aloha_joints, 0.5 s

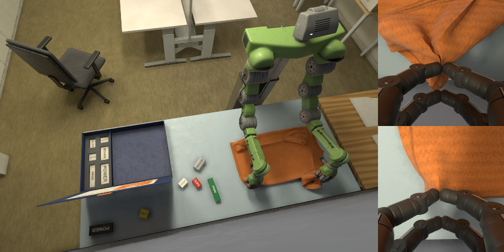R joints 4 16 20 68 146 109 51, 621 -231 61, 24 0 -97, -1 100 0, 0, tips 18 -8 144, 18 6 144, -18 5 143, -18 -4 143. L joints 3 20 19 68 34 -106 -59, 666 224 104, 35 0 -94, -1 100 0, 0, tips 19 8 145, 18 -6 144, -18 -4 143, -18 5 143. Torso joints 723. Base. Camera 760 -714 1459, -41 9 -91, 17 98 2
[0.051, 0.357, 0.330, 1.192, 0.596, -1.843, -1.027, 0.00, 0.019, 0.008, 0.145, 0.018, -0.006, 0.144, -0.018, -0.004, 0.143, -0.018, 0.005, 0.143, 0.069, 0.274, 0.344, 1.189, 2.550, 1.896, 0.887, 0.00, 0.018, -0.008, 0.144, 0.018, 0.006, 0.144, -0.018, 0.005, 0.143, -0.018, -0.004, 0.143, 0.723, 0.000, 0.000, 0.000]

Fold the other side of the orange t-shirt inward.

[0.058, 0.125, 0.526, 1.425, 0.749, -2.127, -0.882, 0.00, 0.019, -0.017, 0.129, 0.018, 0.029, 0.120, -0.018, 0.028, 0.120, -0.018, -0.028, 0.120, 0.080, 0.090, 0.432, 1.402, 2.537, 1.944, 0.856, 0.00, 0.018, 0.015, 0.130, 0.018, -0.027, 0.121, -0.018, -0.027, 0.121, -0.018, 0.027, 0.121, 0.723, 0.000, 0.000, 0.000]
